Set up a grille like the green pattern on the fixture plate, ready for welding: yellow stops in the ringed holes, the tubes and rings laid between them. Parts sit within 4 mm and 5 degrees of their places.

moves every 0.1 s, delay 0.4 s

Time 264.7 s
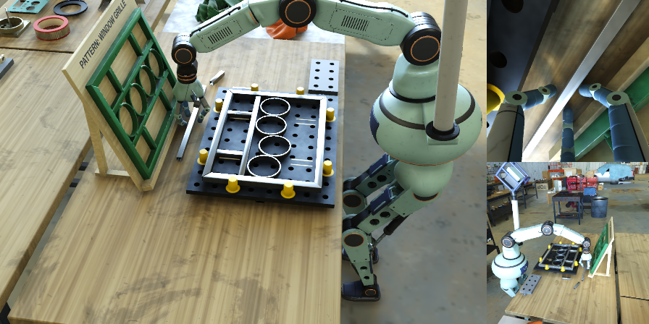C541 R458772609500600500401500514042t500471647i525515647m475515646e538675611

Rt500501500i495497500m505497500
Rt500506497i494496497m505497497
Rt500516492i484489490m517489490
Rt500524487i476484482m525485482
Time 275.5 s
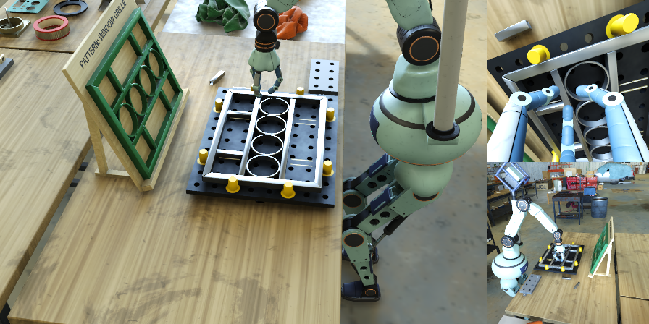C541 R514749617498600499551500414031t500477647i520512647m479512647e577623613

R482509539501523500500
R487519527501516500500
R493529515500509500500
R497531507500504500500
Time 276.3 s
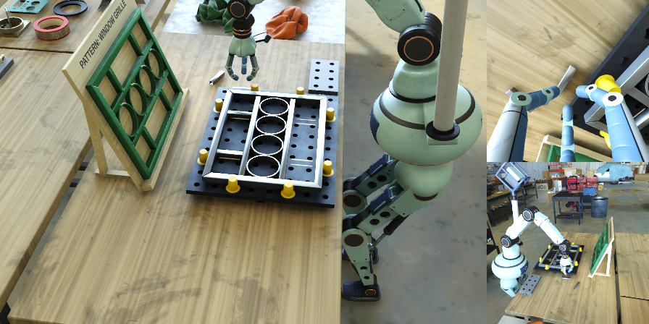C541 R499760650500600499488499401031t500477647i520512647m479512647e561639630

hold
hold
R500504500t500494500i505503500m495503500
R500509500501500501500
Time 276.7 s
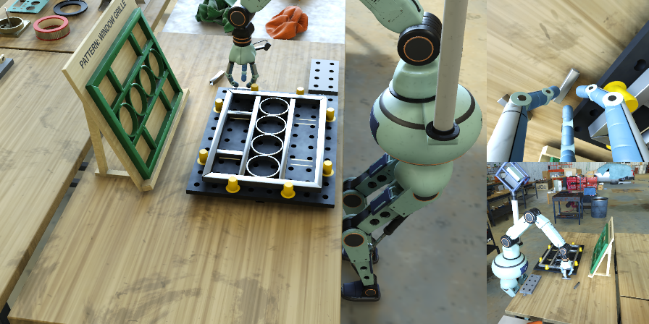C541 R499764650500600499488499401031t500477647i520512647m479512647e559641630

R500513500m496502500
R500514500
R500513500
R500510500
R500506500
hold
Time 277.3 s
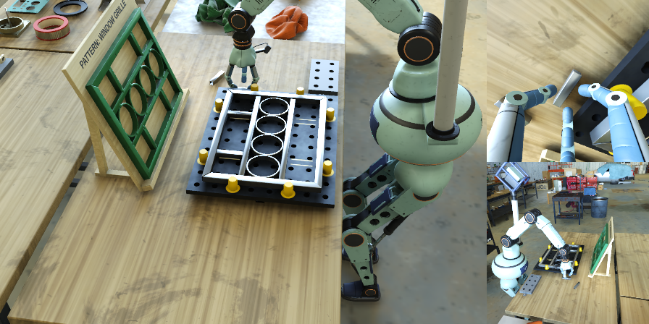C541 R499767650499600500488500401041t500471647i525514647m475514647e558643630

Rm500502500
hold
Rt500507500i494497500m506499500
Rt500513500i489494500m511495500
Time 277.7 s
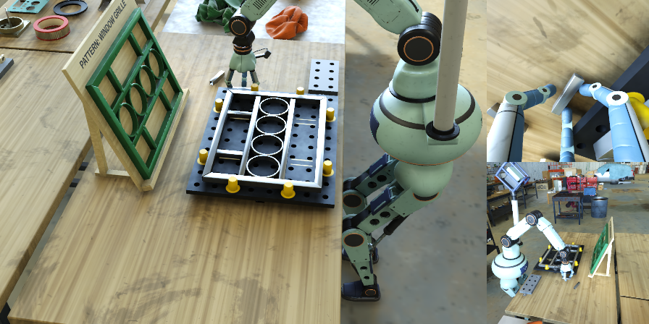C541 R499772650499600500488500401042t500471647i525514647m475513647e556645631

Rt500513500i489494500m511495500
Rt500503499i496498499m504498499
Rt500507496i491494495m509494495
Rt500513493i485490491m515490491
R500499500t500517491i483488489m517489489
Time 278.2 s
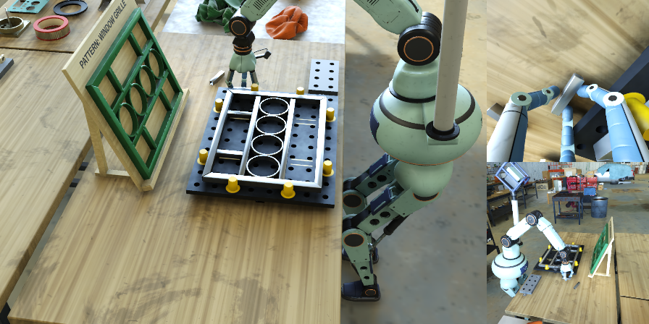C541 R499772650499600500488500401027t500479647i519511647m481511647e556645631

R500492500i488490492m512490492
R500484500t500517493i490490493m510490493
R500474500
R500466499
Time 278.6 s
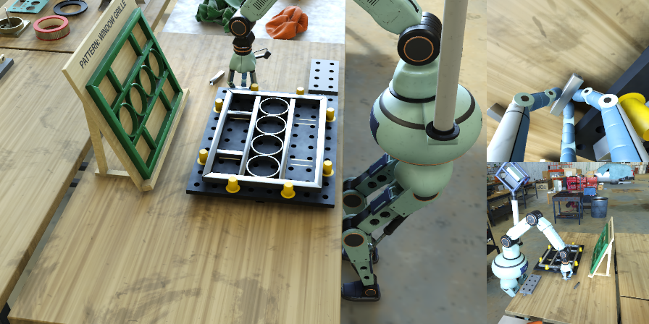C541 R499772650499600500488500401011t500481646i508508643m492508643e556645631

R504461495
R510463488
R521472476
R530483466
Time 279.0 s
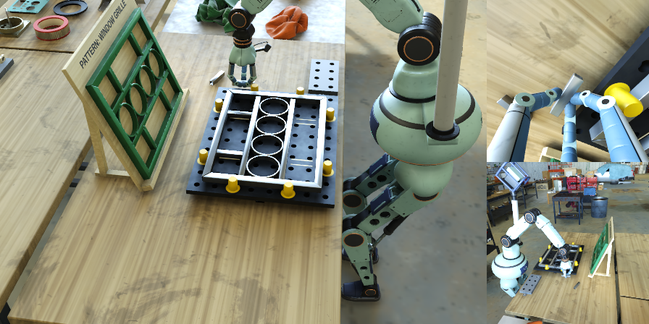C541 R499763650499600500488500401010t500482647i506509643m494509642e559642630

R535492459
R538498456
R539500454
R539500455499501499500
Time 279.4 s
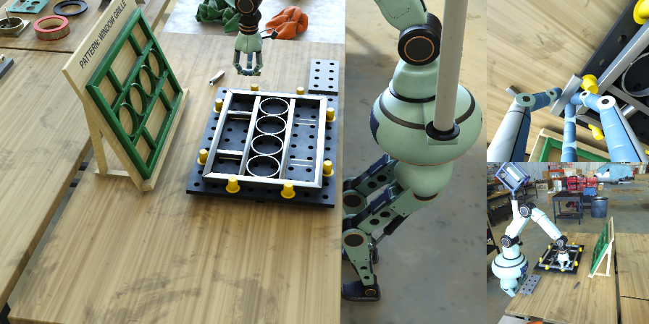C541 R506749642499600500488500401010t500482647i506509643m494509642e568631625

R539500455
R539500455
R538500455
R537502457500501500500
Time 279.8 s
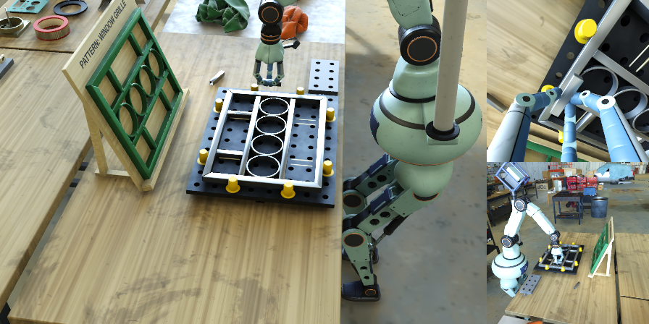C541 R525748621499600501488500401010t500482647i506509643m494509642e582620615

R531508464
R524513472
R513516484499500499500
R504515494
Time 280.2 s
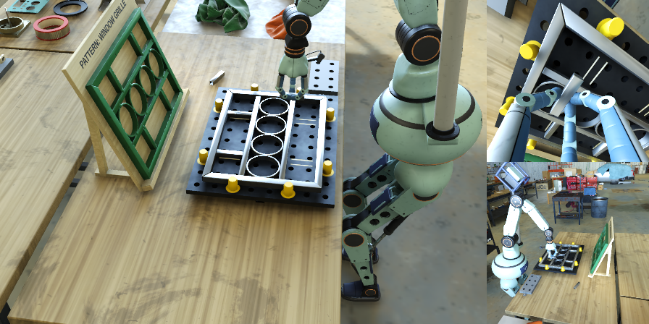C541 R539748604499600501487500401010t500482647i506509643m494509642e590616610

R500509499
hold
hold
hold
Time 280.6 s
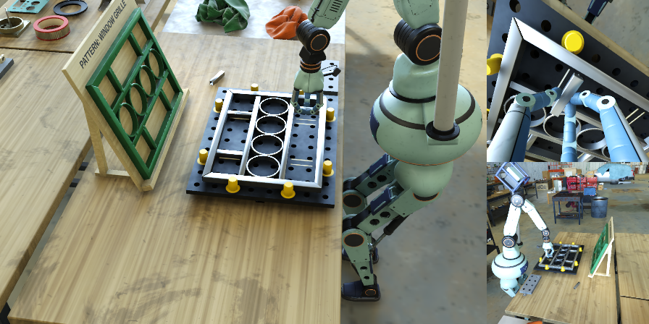C541 R548754594499600501486501401010t500482647i506509643m494509642e591616606

R500500500
R500501500501500499500
R499502500502500498500
R499503500503500497500
R499504501502500497500
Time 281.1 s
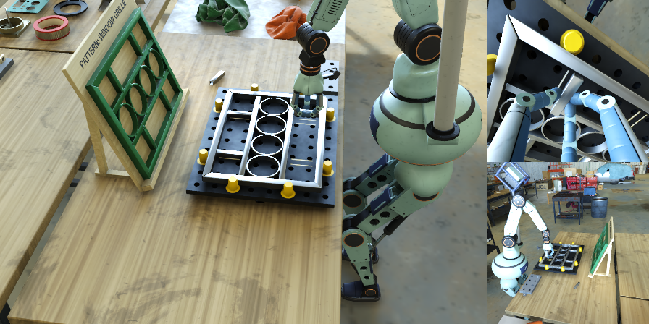C541 R548755594499600500487500401010t500482647i506509643m494509642e588617606

R499504501501500498500
R500505500
R500505499
R500505500
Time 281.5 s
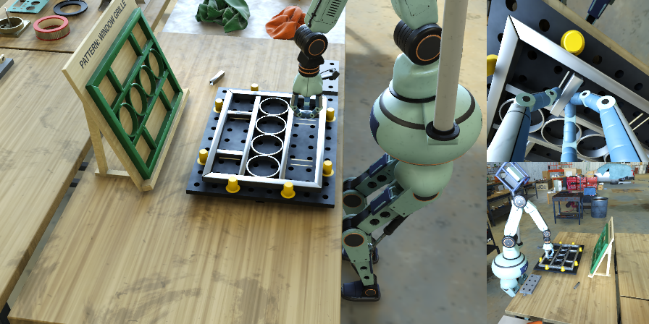C541 R548756594503600503487504401010t500482647i506509643m494509642e586618605

R500504500
R500505500
R500505500
R500505500
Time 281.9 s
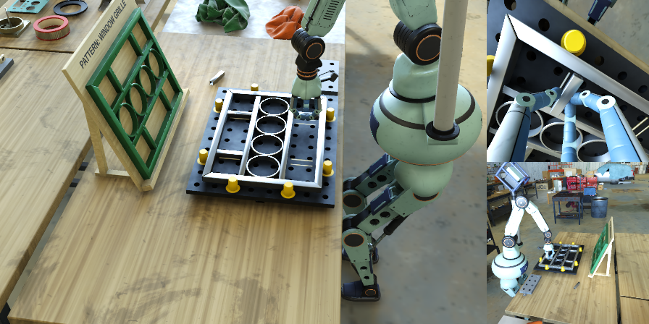C541 R548758594504600504487504401010t500482647i506509643m494509642e584619604

R500505500
R500504500
R500502500
hold
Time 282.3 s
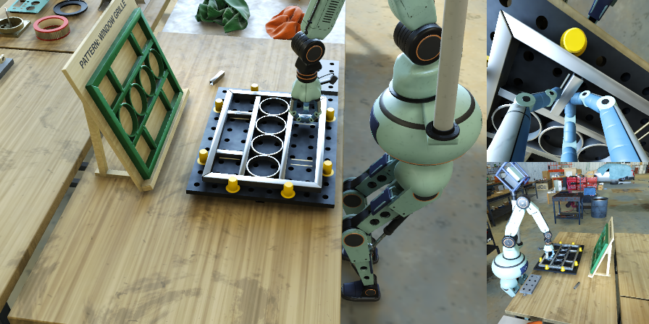C541 R548761594504600504487504401010t500482647i506509643m494509642e581620604

hold
R500501500t500508496i495495497m505495497
Rt500501500i499500500m501500500
Rt500498500i502501500m498501500
